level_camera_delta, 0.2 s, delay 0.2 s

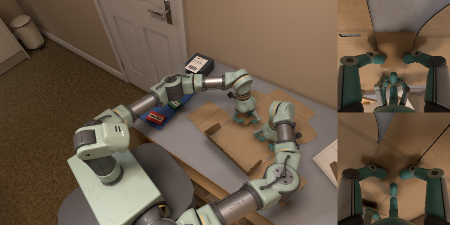R 311 980 535, -1 100 4, -81 2 -59, 31, tips 0 -26 129, 19 10 127, -21 11 129. L 245 957 646, 22 96 -18, 40 8 91, 44, tips 0 30 133, 25 -15 132, -26 -15 133. Base. Camera 978, -11 79 60, 99 14 0

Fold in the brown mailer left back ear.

R498513498499500501511t500496504i506504505m496503504 L471469541509500506501t500500499i501499501m500500500 B500500500
